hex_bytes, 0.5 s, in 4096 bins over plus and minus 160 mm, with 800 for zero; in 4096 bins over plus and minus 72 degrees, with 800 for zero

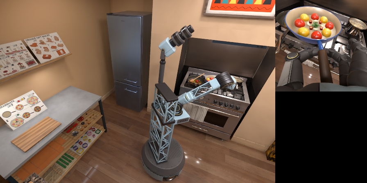R 1091 999 1548, 17 51 85, 98 -12 -13, 0, tips 0 -11 158, 30 95 176, 0 6 161, -30 95 176. Base. Camera 1288, 0 57 82, 100 0 0

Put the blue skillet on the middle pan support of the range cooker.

95D9FECC47F27FF80AFFF800800800800800800800800800800800800800800800
